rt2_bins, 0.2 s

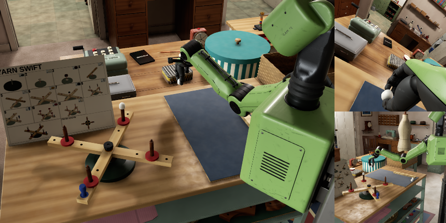R 660 -430 133, 0 0 -100, 74 -67 1, 15, tips 15 32 124, 24 64 125, 6 61 125, -10 42 56. Base. Camera -97 629 947, 49 -63 -60, -78 -62 1

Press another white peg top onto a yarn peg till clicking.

0 128 128 143 128 128 128 254 128 128 128 128 128 128 128 128 128 128 128 128 128 128 128
